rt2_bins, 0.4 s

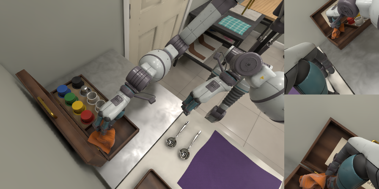R 854 -285 91, 54 0 -84, 84 0 54, 0, tips 20 45 153, 30 64 154, 6 63 156. L 519 -81 127, 7 -2 -100, -97 24 -8, 50, tips 21 -23 153, 30 -93 155, 6 -94 154. Base. Camera 931 -65 674, -45 -32 -83, -68 73 8

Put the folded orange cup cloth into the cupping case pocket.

0 92 128 102 129 145 128 255 128 128 128 128 128 128 128 128 128 128 128 128 128 128 128 147 128 128 128 128 128 128 128 128 128 128 128 128
